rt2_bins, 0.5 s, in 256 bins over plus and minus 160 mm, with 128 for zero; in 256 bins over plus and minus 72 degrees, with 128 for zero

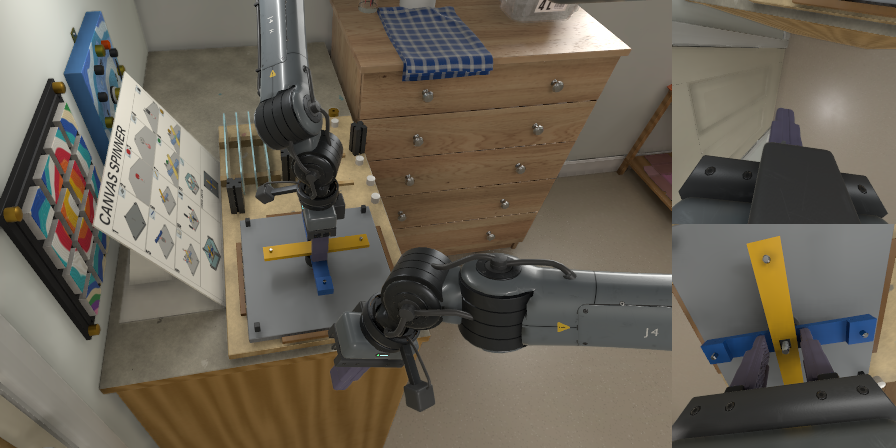R 275 -38 897, 0 1 -100, 1 -100 -1, 40. L 291 251 965, 37 0 -93, -93 0 -37, 0. Base. Camera 373 506 1572, -16 -65 -74, -98 19 4

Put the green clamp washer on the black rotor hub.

0 128 127 140 128 128 128 145 128 128 128 128 128 128 255 128 128 128
